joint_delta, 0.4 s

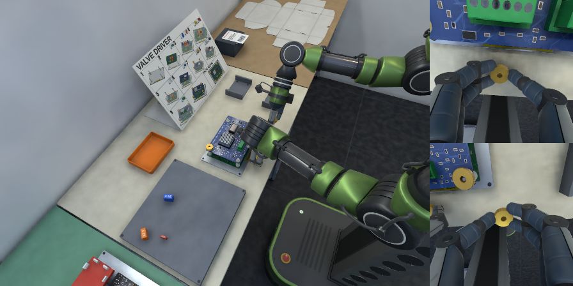R joints -6 -8 100 40 -88 95, 404 -117 60, 0 0 -100, 1 -100 0, 13, tips 0 -15 145, 12 15 146, -12 16 146. L joints -22 -5 86 40 -70 101, 398 24 2, 0 0 -100, 0 -100 0, 13, tips 0 16 145, 12 -15 146, -12 -15 146. Torso joints 816. Base. Camera 283 507 766, 30 -50 -81, -88 -46 -5

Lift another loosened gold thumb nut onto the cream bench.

R500503405502575451487t500516493i500489496m500488495 L500502489503509493487t500485494i500511496m500516493 B500500500
